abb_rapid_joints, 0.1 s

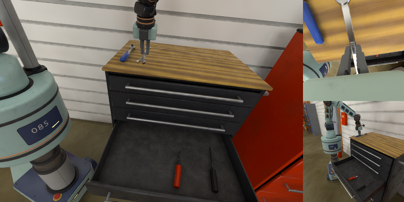R joints 1 33 52 108 -21 47 -47, 416 359 453, -6 20 -98, 96 27 0, 11. Torso joints 194. Camera 653 -190 658, -26 75 -60, 92 38 8
MoveAbsJ [1.4,33.0,52.1,107.5,-20.8,46.6,-47.1], vmax, fine, tool0;
g_MoveTo 10.9;
Set_torso [193.8];

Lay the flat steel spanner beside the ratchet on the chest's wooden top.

MoveAbsJ [-8.6,35.0,49.8,103.6,-22.3,46.9,-40.0], vmax, fine, tool0;
g_MoveTo 0.0;
